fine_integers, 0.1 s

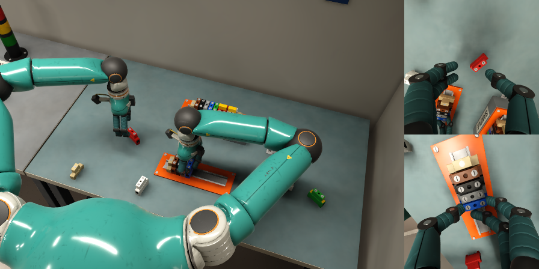R 395 -161 58, 5 -2 -100, 88 -47 5, 18, tips 0 -18 144, 12 29 148, -12 5 141. L 499 56 107, 0 1 -100, 100 1 0, 47, tips 0 32 145, 12 -31 147, -12 -31 146. Base. Camera -242 -233 1051, 61 4 -79, 8 -100 2
39520,-16144,5762,26604,15929,482,1838,0,-1821,14445,1152,2943,14785,-1152,512,14112,49918,5634,10705,-22087,-22260,-55,4677,0,3248,14540,1151,-3144,14671,-1151,-3135,14629,0,0,0

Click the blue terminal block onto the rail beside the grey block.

39703,-16149,6169,26599,15913,531,255,0,37,13654,1152,546,14142,-1152,312,14112,49903,5643,10705,-22087,-22264,-56,4637,0,3242,14546,1151,-3201,14634,-1151,-3126,14633,-14,-4,-2
